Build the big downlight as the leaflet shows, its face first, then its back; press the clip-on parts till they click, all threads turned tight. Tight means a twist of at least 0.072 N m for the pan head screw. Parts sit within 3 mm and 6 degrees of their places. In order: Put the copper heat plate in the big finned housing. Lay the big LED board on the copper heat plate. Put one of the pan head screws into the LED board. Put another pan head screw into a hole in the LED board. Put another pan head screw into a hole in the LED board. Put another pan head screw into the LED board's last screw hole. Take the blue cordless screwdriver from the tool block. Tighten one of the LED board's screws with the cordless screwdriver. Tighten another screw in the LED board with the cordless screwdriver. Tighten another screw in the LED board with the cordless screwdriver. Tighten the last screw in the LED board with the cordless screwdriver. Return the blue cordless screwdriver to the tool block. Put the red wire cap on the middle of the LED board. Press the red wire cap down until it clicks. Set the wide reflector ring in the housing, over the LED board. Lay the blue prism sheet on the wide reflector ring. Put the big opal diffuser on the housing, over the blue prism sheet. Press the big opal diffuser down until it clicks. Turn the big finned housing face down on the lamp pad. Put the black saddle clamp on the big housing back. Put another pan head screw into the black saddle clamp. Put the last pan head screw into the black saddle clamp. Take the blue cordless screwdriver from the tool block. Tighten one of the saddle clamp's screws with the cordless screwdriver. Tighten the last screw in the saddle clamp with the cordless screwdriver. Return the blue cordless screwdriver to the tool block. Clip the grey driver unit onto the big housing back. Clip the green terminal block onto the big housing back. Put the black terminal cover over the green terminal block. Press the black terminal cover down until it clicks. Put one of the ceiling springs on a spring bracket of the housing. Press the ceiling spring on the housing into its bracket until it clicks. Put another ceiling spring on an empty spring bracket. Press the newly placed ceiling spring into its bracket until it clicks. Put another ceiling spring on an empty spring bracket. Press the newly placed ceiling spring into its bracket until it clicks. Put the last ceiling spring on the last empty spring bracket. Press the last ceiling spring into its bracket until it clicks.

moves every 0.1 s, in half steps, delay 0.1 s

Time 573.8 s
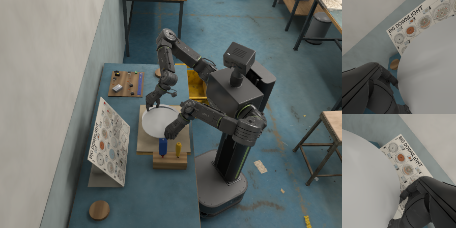C546 R487782526500600500412500453020t512517604i512562605m505537563r491534555l482533550e503727614 L513781481500600500588500548019t512483605i513438605m506464562r492467555l482467550e586718440

B493495502
B494495502
B495496501
Ri502497499 B496497501
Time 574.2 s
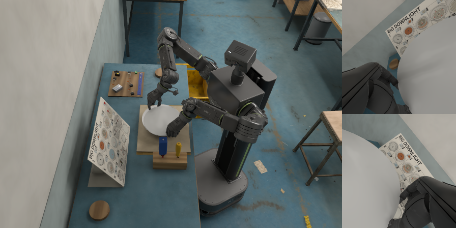C546 R489782529500600500412500453020t512517604i512562605m505537563r491534555l482533550e504727616 L514781484500600500588500548019t512483605i513438605m506464562r492467555l482467550e588718443

B497498501
hold
hold
Ri501497500 B499499500
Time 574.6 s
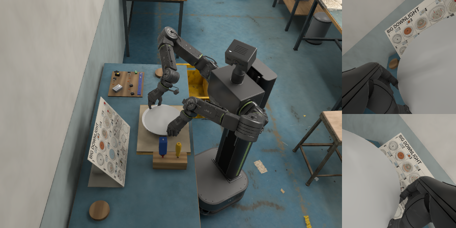C546 R489782530500600500412500453019t512517604i513561605m505537563r491534555l482533550e505727617 L515781485500600500588500548019t512483605i512438605m506464562r492467555l482467550e588718444

B498498500
B496497501
Ri501497500 B495496501
B494495501
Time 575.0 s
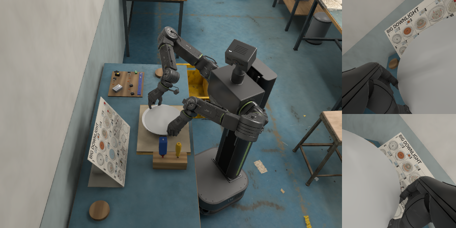C546 R490782531500600500412500452019t512517604i513561605m505537563r491534555l482533550e505727618 L516781486500600500588500548019t512483605i512438605m506464562r492467555l482467550e589718446

B493495501
Ri501497500 B492495502
B492494502
B492494502
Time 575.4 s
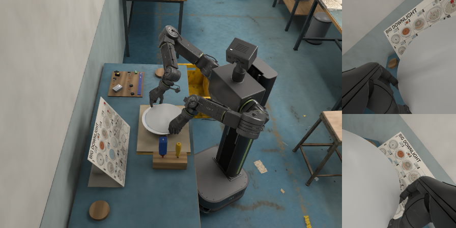C546 R492782534500600500412500452019t512517604i513562605m505537563r491534555l482533550e507727622 L518781489500600500587500549019t512483605i512438605m506464562r492467555l482467550e592718449

B492494502
B492494502
Li502502499 B492494502
Lt508497499 B493495501
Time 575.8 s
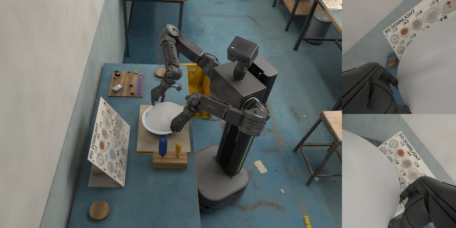C546 R494782538500600500413500452019t512517604i513562605m505537563r491534555l482533550e508727625 L520781493500600500587500549019t512483605i512438605m506464562r492467555l482467550e594718453

B494495501
B495496501
Li501503500 B496497501
Lt508498500 B497498501
